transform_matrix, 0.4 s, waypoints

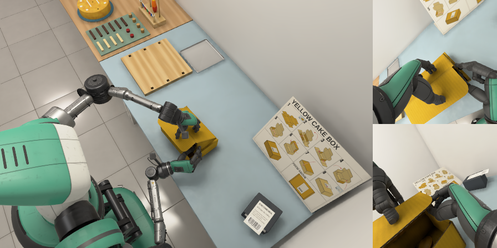R 559 -43 886, 94 31 -15, 34 -86 37, 2, tips 23 35 124, 28 56 126, 6 47 122, -10 43 56, -22 42 51. L 554 35 933, -17 1 -99, -98 5 17, 76, tips 15 -1 125, 24 -92 125, 6 -92 125, -10 -41 66, -21 -40 59. Base. Camera 263 -405 1965, 27 40 -88, 83 -56 -1
right matrix: 0.016 0.345 0.939 0.559 0.403 -0.861 0.310 -0.043 0.915 0.374 -0.153 0.886; gripper: 0.002; thumb: 0.023 0.035 0.124; index: 0.028 0.056 0.126; middle: 0.006 0.047 0.122; ring: -0.010 0.043 0.056; little: -0.022 0.042 0.051
left matrix: -0.055 -0.984 -0.172 0.554 -0.998 0.054 0.012 0.035 -0.002 0.172 -0.985 0.933; gripper: 0.076; thumb: 0.015 -0.001 0.125; index: 0.024 -0.092 0.125; middle: 0.006 -0.092 0.125; ring: -0.010 -0.041 0.066; little: -0.021 -0.040 0.059
base: 0.000 0.000 0.000

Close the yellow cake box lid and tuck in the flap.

right matrix: 0.009 0.356 0.934 0.534 0.430 -0.845 0.318 -0.057 0.903 0.399 -0.161 0.891; gripper: 0.037; thumb: 0.016 0.016 0.124; index: 0.027 0.073 0.126; middle: 0.006 0.071 0.125; ring: -0.010 0.040 0.062; little: -0.021 0.040 0.055
left matrix: -0.044 -0.996 -0.082 0.554 -0.999 0.044 0.005 0.036 -0.002 0.082 -0.997 0.926; gripper: 0.078; thumb: 0.015 -0.001 0.124; middle: 0.006 -0.093 0.125; little: -0.021 -0.039 0.059
